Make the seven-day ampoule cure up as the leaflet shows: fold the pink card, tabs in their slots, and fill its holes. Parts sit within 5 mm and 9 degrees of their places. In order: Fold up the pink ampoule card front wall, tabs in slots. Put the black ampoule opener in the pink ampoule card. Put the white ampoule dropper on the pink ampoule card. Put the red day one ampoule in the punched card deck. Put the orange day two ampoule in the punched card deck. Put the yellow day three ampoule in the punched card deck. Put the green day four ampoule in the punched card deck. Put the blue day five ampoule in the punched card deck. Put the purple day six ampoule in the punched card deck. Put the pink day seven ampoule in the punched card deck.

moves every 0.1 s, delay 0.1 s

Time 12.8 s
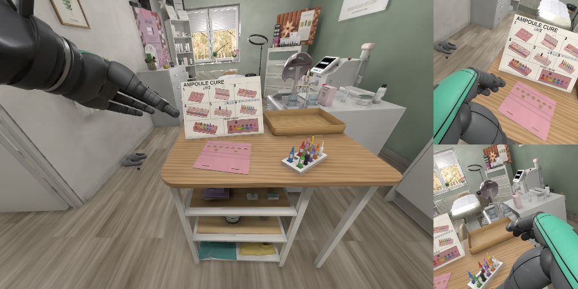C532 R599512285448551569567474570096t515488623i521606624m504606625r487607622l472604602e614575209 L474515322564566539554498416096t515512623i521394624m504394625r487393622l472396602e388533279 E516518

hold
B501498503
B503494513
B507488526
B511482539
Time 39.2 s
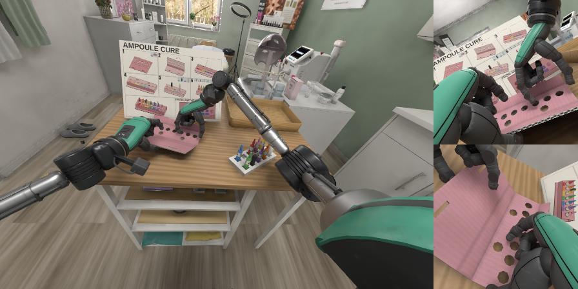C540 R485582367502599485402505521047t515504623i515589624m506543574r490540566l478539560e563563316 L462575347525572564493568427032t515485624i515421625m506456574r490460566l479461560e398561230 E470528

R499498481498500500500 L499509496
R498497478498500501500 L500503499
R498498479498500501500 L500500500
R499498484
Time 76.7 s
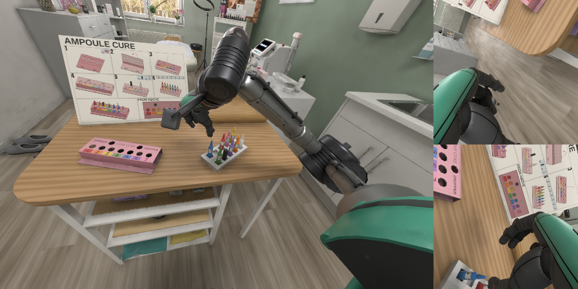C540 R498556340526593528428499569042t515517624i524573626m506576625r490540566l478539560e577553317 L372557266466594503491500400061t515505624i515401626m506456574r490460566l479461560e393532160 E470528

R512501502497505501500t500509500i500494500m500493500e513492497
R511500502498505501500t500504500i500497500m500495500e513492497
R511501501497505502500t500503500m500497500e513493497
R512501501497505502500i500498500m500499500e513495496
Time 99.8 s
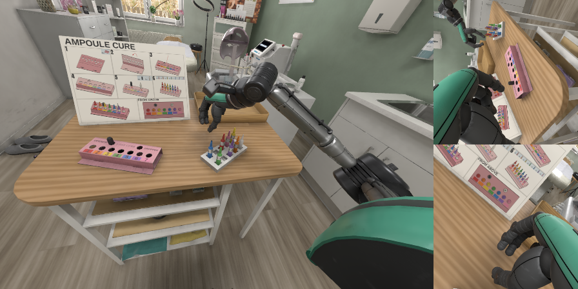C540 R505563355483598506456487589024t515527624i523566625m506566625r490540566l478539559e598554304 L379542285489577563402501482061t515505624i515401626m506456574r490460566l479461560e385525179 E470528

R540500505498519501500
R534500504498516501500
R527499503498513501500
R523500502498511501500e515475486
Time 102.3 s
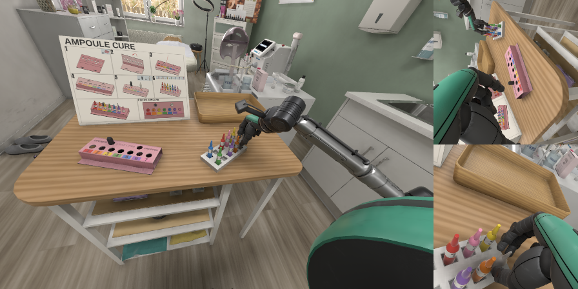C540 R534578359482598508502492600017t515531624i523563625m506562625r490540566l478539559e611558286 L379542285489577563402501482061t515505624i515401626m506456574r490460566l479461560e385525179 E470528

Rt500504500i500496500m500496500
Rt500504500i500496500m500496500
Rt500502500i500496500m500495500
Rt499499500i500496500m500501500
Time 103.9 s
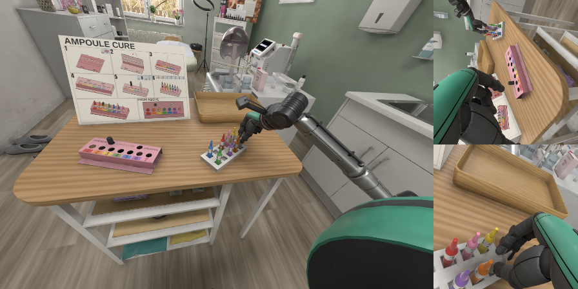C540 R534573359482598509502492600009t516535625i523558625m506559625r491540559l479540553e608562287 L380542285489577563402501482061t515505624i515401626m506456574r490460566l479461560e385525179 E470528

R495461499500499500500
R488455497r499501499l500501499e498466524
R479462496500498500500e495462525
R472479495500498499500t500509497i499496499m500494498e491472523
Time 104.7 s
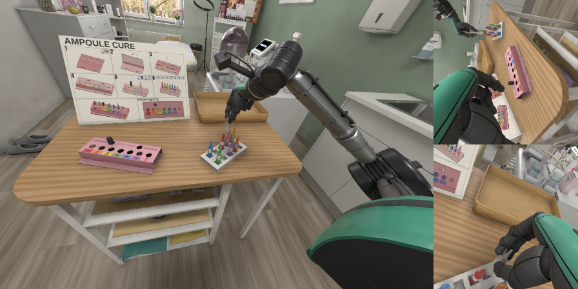C540 R513555355483598506496493600008t516535624i524558625m506559625r490542556l478541551e594552308 L380542285489577563402500482061t515505624i515401626m506456574r490460566l479461560e385525178 E470528

R444499489500495499500
R445499489500495500500
R446499490500495500500
R446499490500495500500
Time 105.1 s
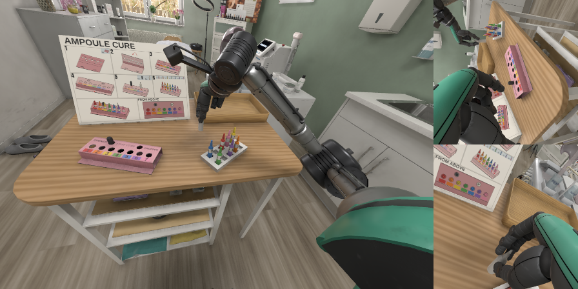C540 R491555350484599505488493599008t516535624i523558625m506559626r490543556l478541551e572556317 L380542285489577563402501482061t515505624i515401626m506456574r490460566l479461560e386525179 E470528

R445499490500495499500
R445500489499495500500
R445500489499495500500t499509497m500494497e454493504
R446501490499495500500t500510497i499496498
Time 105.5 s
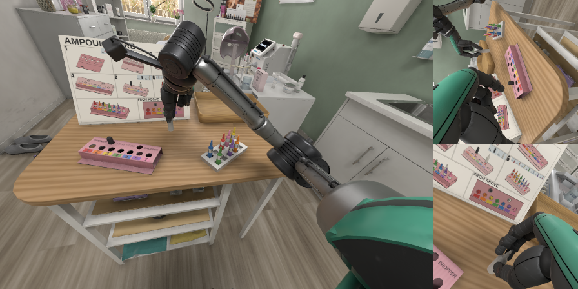C540 R468555346485599502481495598008t516535624i523558625m506559626r490543556l478541551e551555320 L380542285489577563402501482061t515505624i515401626m506456574r490460566l479461560e386525179 E470528

R447501490500495500500t500511497m500493497
R457513492500496500500
R472528495
R487535498500499500500
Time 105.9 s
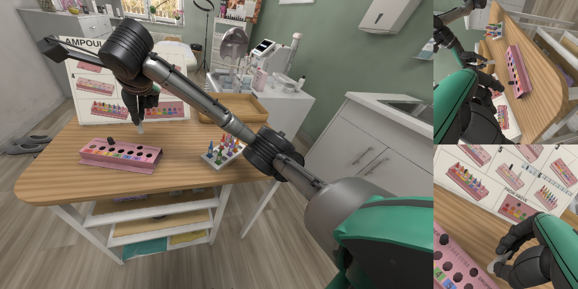C540 R450560342486599502476495597008t516535624i523558625m507559625r490543556l478541551e538555319 L380542285489577563402501482061t515505624i515401626m506456574r490460566l479461560e386525179 E470528

R497530500t500510497i500496499m499494497
R501518500t499507498i500498500m499495498
hold
hold
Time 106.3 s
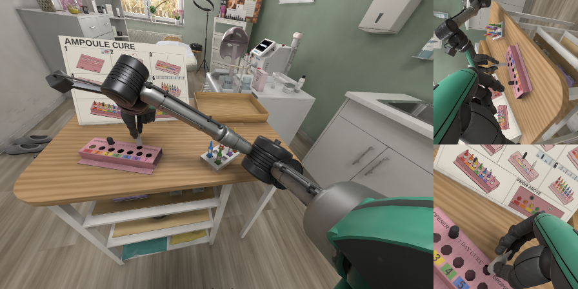C540 R449569342486599501476495597008t516535624i524558625m506559626r490543556l478541551e539559317 L379542285489577563402501482061t515505624i515401626m506456574r490460566l479461560e385525179 E470528

Ri499497499
R500500500
R499501500
R497502500
R497503500
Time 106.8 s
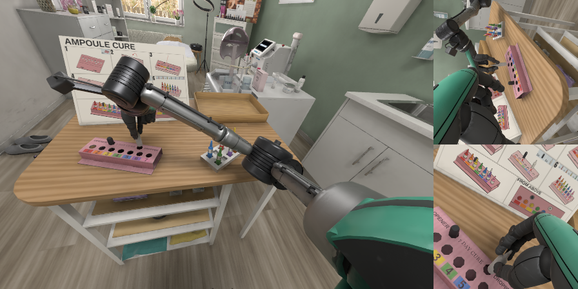C540 R449569342486599501476495597008t515535624i523558625m506559626r490543556l478541551e539560317 L379542285489577563402501482061t515505624i515401626m506456574r490460566l479461560e385525179 E470528

R498504500
R500505500
R500505500
R501505500
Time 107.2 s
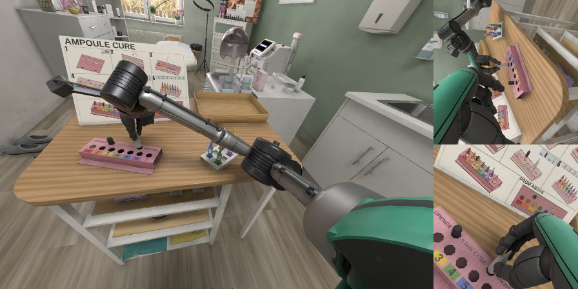C540 R448571342486599501476495597008t515535624i523558625m506559626r490543556l478541551e539560317 L379542285489577563402501482061t515505624i515401626m506456574r490460566l479461560e386525179 E470528

R501505500501500501500e505500501
R501507499501500502500
R502509499502500503500
R503512498503500504500
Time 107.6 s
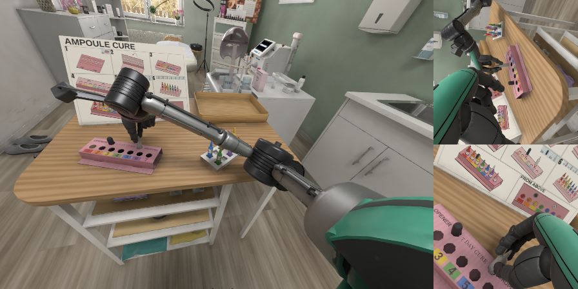C540 R448574342484599503476494597008t515535624i523558625m506559626r490543556l478541551e542562317 L379542285489577563402501482061t515505624i515401626m506456574r490460566l479461560e386525179 E470528

R503512498503500504500
R502510498502500503500
R501505499502500502500
hold
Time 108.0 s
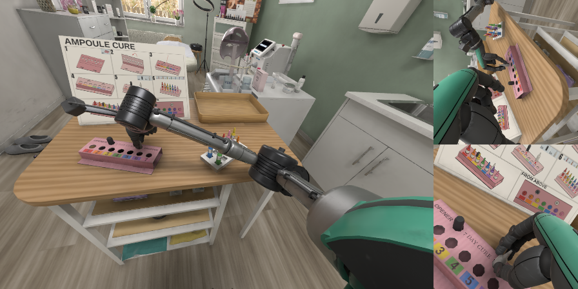C540 R449578342480598506476489597008t515535624i523558625m506559626r490543556l478541551e545565316 L379542285489577563402501482061t515505624i515401626m506456574r490460566l479461560e385525179 E470528

R500500500501500501500
R500500500
hold
Rt499506498i500498499
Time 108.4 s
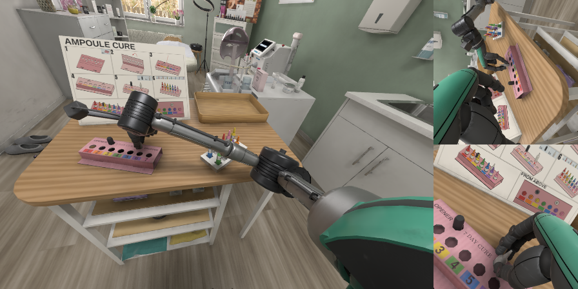C540 R449579342479597507476488596008t515535624i523558625m506559626r490543556l478541551e546565316 L379542285489577563402501482061t515505624i515401626m506456574r490460566l479461560e385525179 E470528

Rt500503499i500499500m500498499
Rt500499500i500501500m500501500
hold
Rt500498500i500502500m500502500
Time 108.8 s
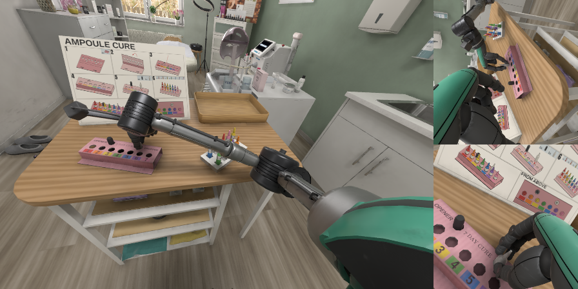C540 R449578342479597507476488596010t515534624i524559625m506560626r490543556l478541551e546565316 L379542285489577563402501482061t515505624i515401626m506456574r490460566l479461560e386525179 E470528

Rt500498500i500503500m500502500
Rt500496500i500504500m500504500
Rt500495500i500506500m500506500r500500503l500499502
Rr500499504l500498505
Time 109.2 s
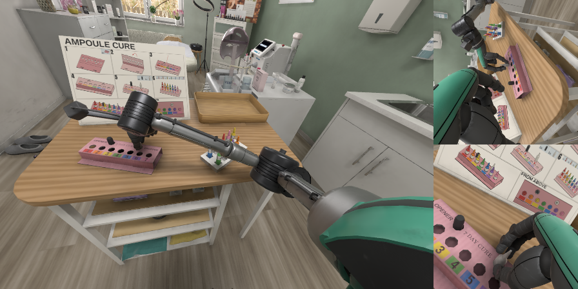C540 R449579342479597507476488596017t515530625i523562625m506563626r490543556l478541551e546565316 L379542285489577563402501482061t515505624i515401626m506456574r490460566l479461560e386525179 E470528

Rm500502500r500498507l500499504
Rr500499504
R501492500r500501503l501500502
R501482500r500500502
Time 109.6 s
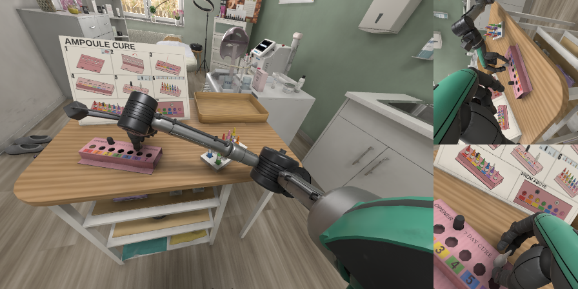C540 R449578342479597507476488596024t515527624i524566625m506566626r490541563l478540556e546565316 L379542285489577563402501482061t515505624i515401626m506456574r490460566l479461560e386525179 E470528

R509471501500499498500l500500502
R520465503500498495500l500500502
R535471507500497491500r500499502
R546484509499495488500e529485508
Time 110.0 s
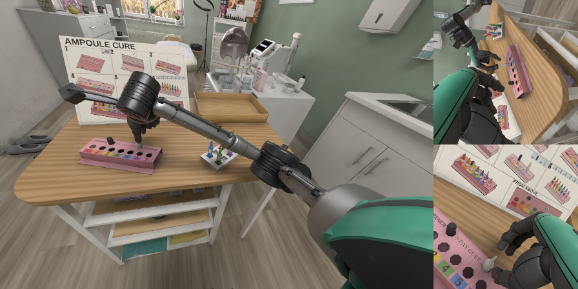C540 R455567343483598507474488596024t515527624i524566625m506566626r490541564l478540558e548560318 L380542285489577563402501482061t515505624i515401626m506456574r490460566l479461560e386525179 E470528

R553495511499494486500l500499501
R555499511499494486500
R555500510500495486500
R555500510500495486500
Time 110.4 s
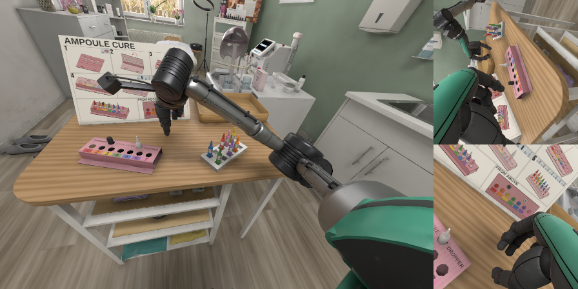C540 R477564347501600506465495594024t515527624i524566625m506566626r490540566l478539560e563555319 L380542285489577563402501482061t515505624i515401626m506456574r490460566l479461560e385525178 E470528

R554500510499494486500
R554500510499494486500e540486492
R554500510499495486500
R552500510500495486500
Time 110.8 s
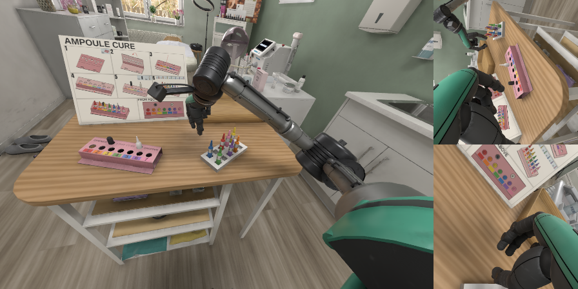C540 R500565351520598506457503590024t515527624i524566625m506566626r490540566l478539560e580551316 L379542285489577563402501482061t515505624i515401626m506456574r490460566l479461560e386525178 E470528

R541504508500496489500
R527509505500497493500
R513509502
R504504501500500498500
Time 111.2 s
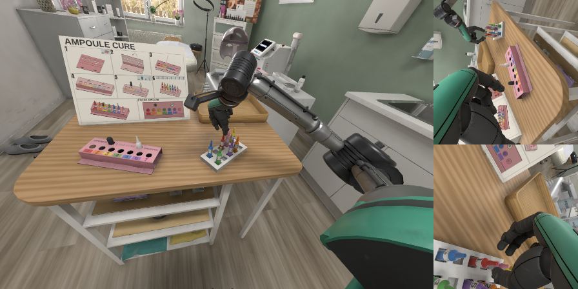C540 R515567354532594507453509588024t515527624i524566625m506566626r490540566l478539560e590548312 L379542285489577563402501482061t515505624i515401626m506456574r490460566l479461560e385525179 E470528

R500500500500500499500
R500500500
hold
hold
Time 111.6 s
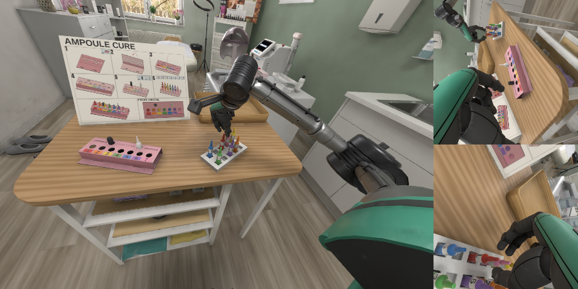C540 R516567355533594508453509588024t515527624i524566625m506566626r490540566l478539560e590548312 L379542285489577563402501482061t515505624i515401626m506456574r490460566l479461560e386525179 E470528

hold
R500506500
R500514500
R500520500
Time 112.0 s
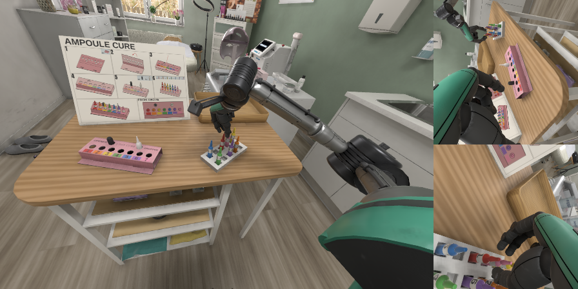C540 R516570355533594507453509588024t515527624i524566625m506566626r490540566l478539560e590549312 L379542285489577563402501482061t515505624i515401626m506456574r490460566l479461560e386525179 E470528

R500520500
R500517500
R500513500
R500507500
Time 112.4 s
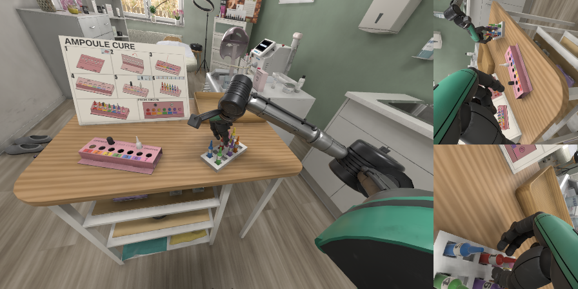C540 R516577355533594507453509588024t515527624i524566625m506566626r490540566l478539560e592551310 L379542285489577563402501482061t515505624i515401626m506456574r490460566l479461560e385525179 E470528

R500503499
hold
Rt500503500i500498500m500497500
Rt500505500i500496500m500494500
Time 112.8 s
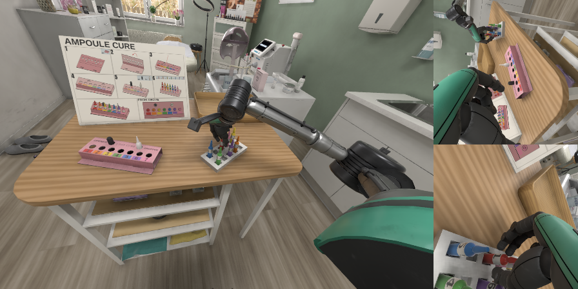C540 R516578354533594508453509588023t515528624i524566625m506566626r490540566l478539560e592551310 L379542285489577563402501482061t515505624i515401626m506456574r490460566l479461560e385525179 E470528

Rt500505500i500496500
Rt500505500i500495500m500494500
Rt500505500i500495500m500494500
Rt500505500i500495500m500494500
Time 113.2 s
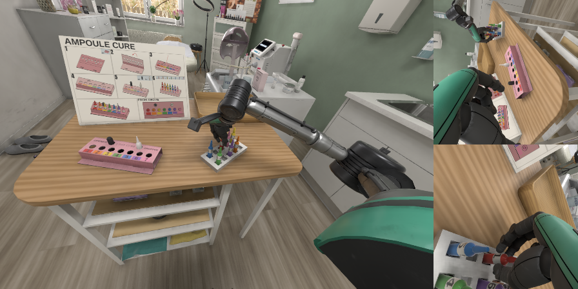C540 R516578354533594507453509588011t515533625i524560625m506559626r490540566l478539560e592551310 L379542285489577563402501482061t515505624i515401626m506456574r490460566l479461560e385525179 E470528

Rt500500499i500495500m500499499
Rt500505498i500499499m500497498
R500500500t500510497i499498499m500495497r500500498l501501498
Rt501513496i499497498m500494497r500500497
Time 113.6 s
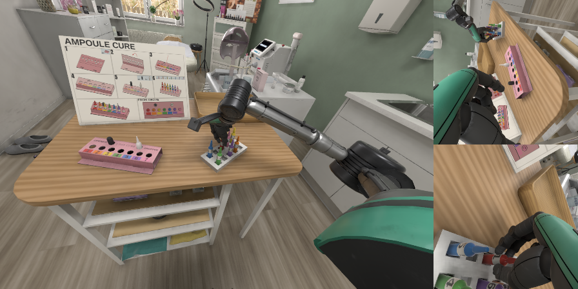C540 R516578354533594507453509588009t515533624i524559625m506558626r490540566l478539559e592551310 L379542285489577563402501482061t515505624i515401626m506456574r490460566l479461560e385525179 E470528

R500498500t501510498i499497499m500495498l501501497
R500492500r500500497
R500484500r500500497l500500498
R499475499r500500497l500500498
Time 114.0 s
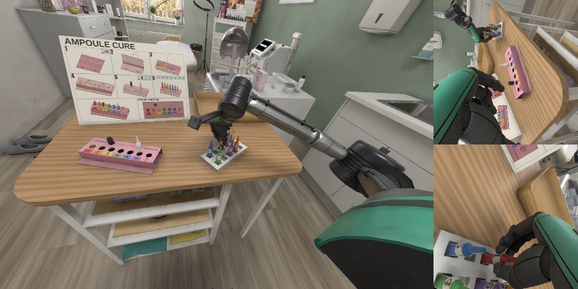C540 R516575355533594507453509588009t516534625i524559625m506558626r490540562l479540556e591550310 L379542285489577563402501482061t515505624i515401626m506456574r490460566l479461560e385525179 E470528

R497467499500499500500
R488460497500496500500i499496499r500500497l500501498e483491513
R477458496500492500500
R463467494499488501500
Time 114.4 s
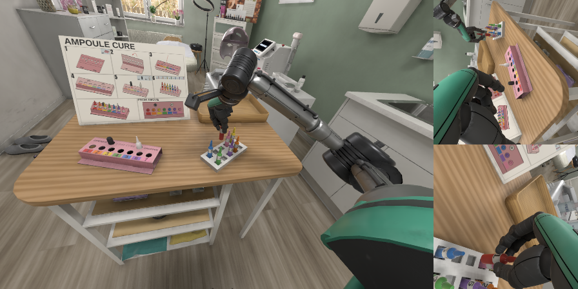C540 R511560354532594509448509585009t516534625i523559626m506558626r490540559l479541554e584547315 L380542285489577563402501482061t515505624i515401626m506456574r490460566l479461560e385525179 E470528

R454480492499484501500r500501499l500501498
R448491490500482501500
R447497490500482501500
R446499491500482502500t500510497m500494498r499501499l500500499
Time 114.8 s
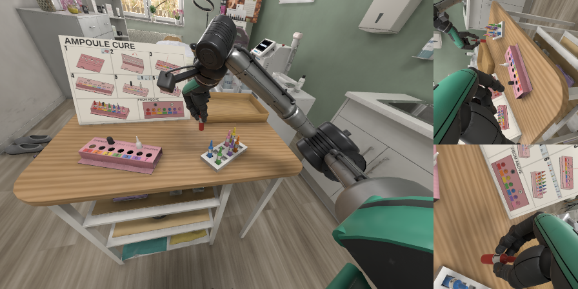C540 R490555350528595515430509571009t516534625i523559626m506558626r491541558l478542552e568547321 L380542285489577563402501482061t515505624i515401626m506456574r490460566l479461560e385525179 E470528

R447500491500481502500t500511496i499495498m500493497
R447499490500481502500t500512496i499494498
R446500490500481502500r500501499
R446499491500482502500m499493497e465495501
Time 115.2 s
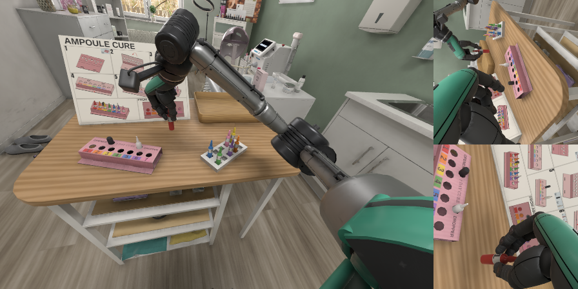C540 R468554347521595522414508550008t515535624i523559625m507558626r490542557l478542551e552547323 L380542285489577563402501482061t515505624i515401626m506456574r490460566l479461560e385525179 E470528

R447500491500482502500r500501499
R447499491500482502500
R447500491499481502500
R446500491499481502500
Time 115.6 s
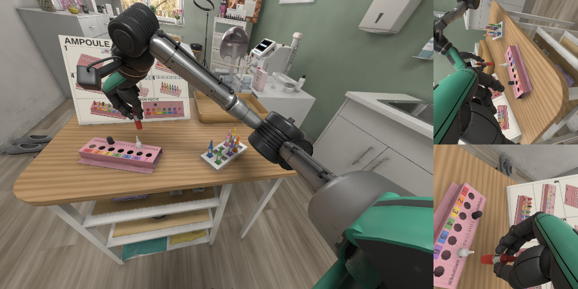C540 R446554343514596525404507526008t515535624i523559625m506558626r490543556l478542551e537545321 L380542285489577563402501482061t515505624i515401626m506456574r490460566l479461560e385525179 E470528

R447500492500481502500
R447502492500482502500
R450506492500483502500
R459519493500486502500
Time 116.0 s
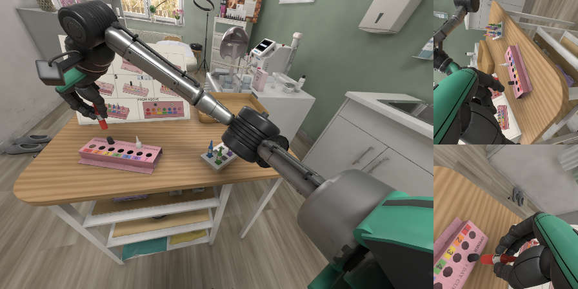C540 R424555339506596527400506500008t515535624i523559625m506558626r490543556l478542551e520541316 L380542285489577563402501482061t515505624i515401626m506456574r490460566l479461560e386525179 E470528

R470530496500490502500
R484533499500494501500
R494527500
R500515500
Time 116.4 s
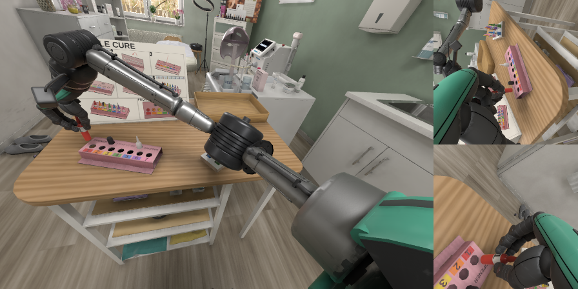C540 R415567338502596527401505490008t515535624i523559625m506558626r490543556l478542551e516545313 L380542285489577563402501482061t515505624i515401626m506456574r490460566l479461560e386525178 E470528

hold
R501500500500500501500
hold
hold
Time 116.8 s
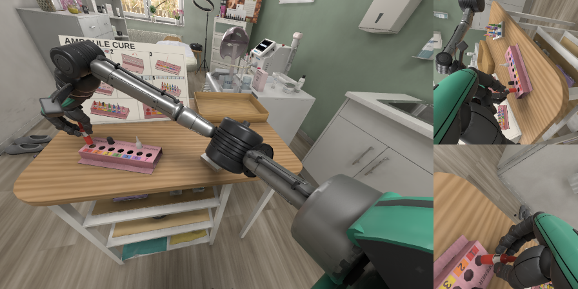C540 R416569338501596527401504490008t515535624i523559625m506558626r490543556l478542551e516546313 L380542285489577563402501482061t515505624i515401626m506456574r490460566l479461560e386525179 E470528

R501501501
R502503501
R502505501
R501505500
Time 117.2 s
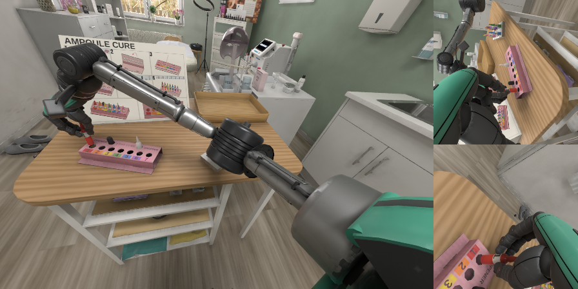C540 R416570338501596527401504490008t515535624i523559625m506558626r490543556l478542551e517547313 L380542285489577563402501482061t515505624i515401626m506456574r490460566l479461560e386525179 E470528

R500505500
R500505499
R500505500
R500506500
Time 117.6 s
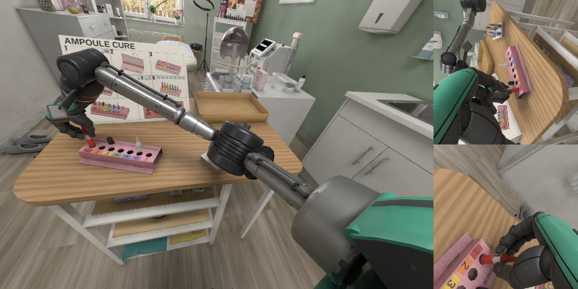C540 R416572338501596527401504490008t515535624i523559625m506558626r490543556l478542551e517548313 L380542285489577563402501482061t515505624i515401626m506456574r490460566l479461560e386525179 E470528

R500508500500500499500
R500511499
R500511499501500499500
R500511499e502501501
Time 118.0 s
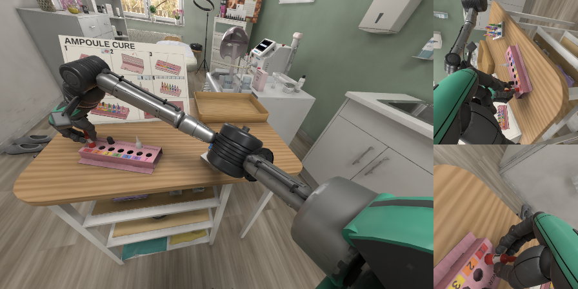C540 R416576338503596528401505490008t515535624i523559625m506558626r490543556l478542551e517550312 L380542285489577563402501482061t515505624i515401626m506456574r490460566l479461560e386525179 E470528

R500508500e501500500
R500505500
hold
R500500500
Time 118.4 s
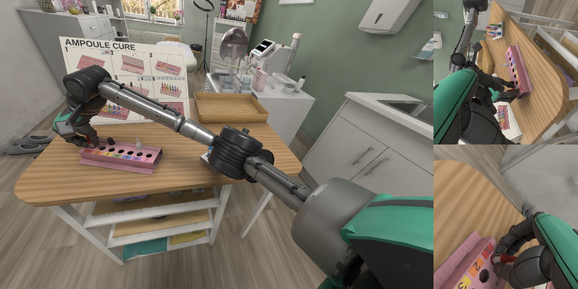C540 R416579338503596528401506490008t515535624i523558625m506558626r490543556l478542551e517551312 L379542286489577563402501482061t515505624i515401626m506456574r490460566l479461560e385525179 E470528

hold
hold
hold
Rt501509498i500496499m500495498
Rt500503499i500499499m500498499
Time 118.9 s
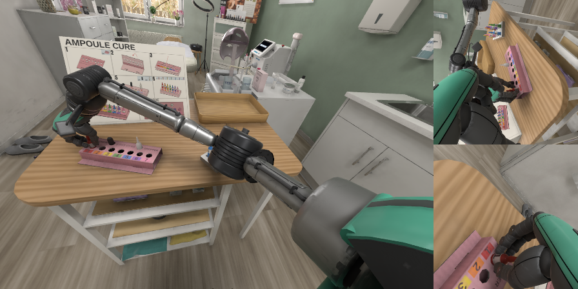C540 R416579338503596528401506490008t515535625i524559625m506558626r490543556l478542551e517551312 L379542285489577563402501482061t515505624i515401626m506456574r490460566l479461560e385525179 E470528

Rt500499500i500501500m500501500
Rt500499500i499502500
Rt500499500i500502500m500502500
Rt500498500i500503500m500503500
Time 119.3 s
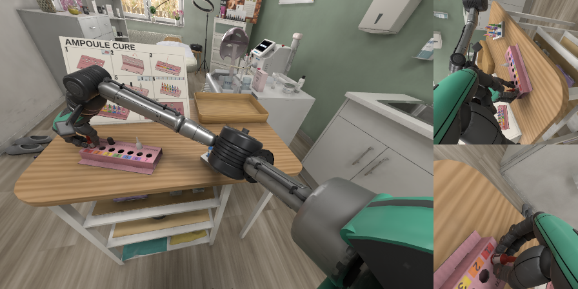C540 R416579338503596528401506490012t515533625i523560625m506559626r490543556l478542551e517551312 L379542285489577563402501482061t515505624i515401626m506456574r490460566l479461560e385525179 E470528

Rt500494500i500505500m500508500r500499501l500499501
Ri500505500m500507499r500497503l500500503
Rm500504499r500498506l500499503
Rl501498506
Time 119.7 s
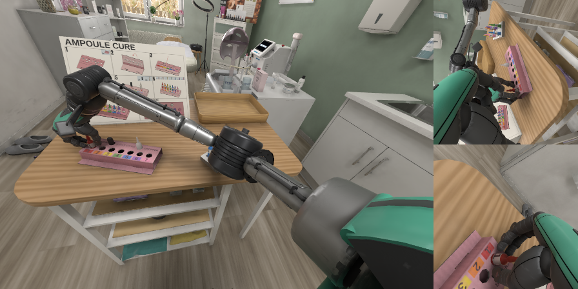C540 R416579338503596528401506490024t515527625i524566625m506567625r490540559l478541553e517551312 L379542285489577563402501482061t515505624i515401626m506456574r490460566l479461560e386525179 E470528

R500498500r500500503
R501490500r500500502l500500503
R502479500500501500500r500500502l500500502
R508467501500504500500r500500502
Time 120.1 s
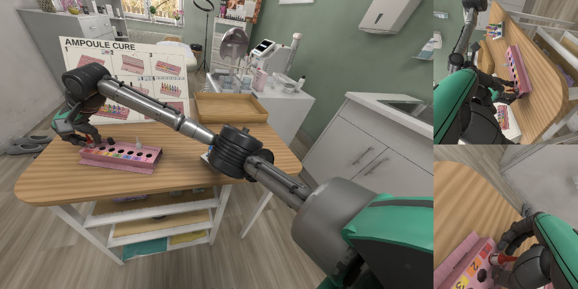C540 R416575338503596528401506491024t515527625i524566625m506566625r490540563l478540558e517549313 L379542285489577563402501482061t515505624i515401626m506456574r490460566l479461560e386525179 E470528

R517461501499507502500r500500502
R529466504498512504500r500500502l501500501
R539478505497516505500
R544490507497518505500
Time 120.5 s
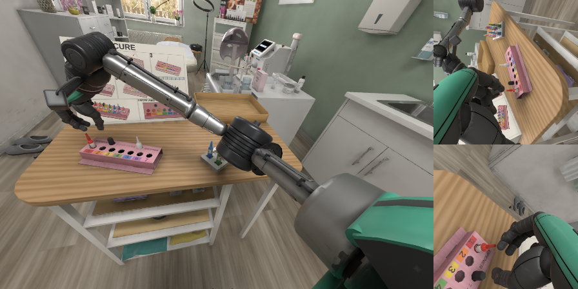C540 R426562340502597526400501506024t515527625i524566625m506566625r490540566l479539560e526548317 L379542286489577563402501482061t515505624i515401626m506456574r490460566l479461560e386525179 E470528

R545496506496518504500e541511511
R545500506496518504500
R544501506496519505500
R544501506497519505500
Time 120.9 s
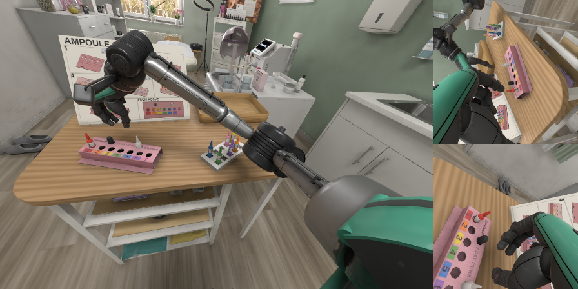C540 R445561342501598521405494531024t515527625i524566625m506566625r490540566l479539560e543552320 L380542285489577563402501482061t515505624i515401626m506456574r490460566l479461560e386525178 E470528

R545500506497519505500
R545500506497518504500
R545501506496518505500
R544501506496519505500
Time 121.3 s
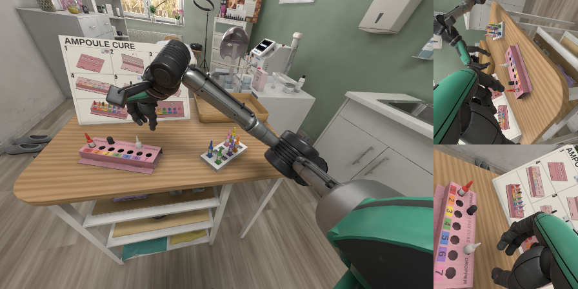C540 R463561344498599517417489555024t515527625i524566625m506566625r490540566l479539560e558556320 L380542285489577563402501482061t515505624i515401626m506456574r490460566l479461560e385525179 E470528

R545501506496519505500
R545500506497518504500
R545500506497518504500e538497490
R544500506497519505500e538495489
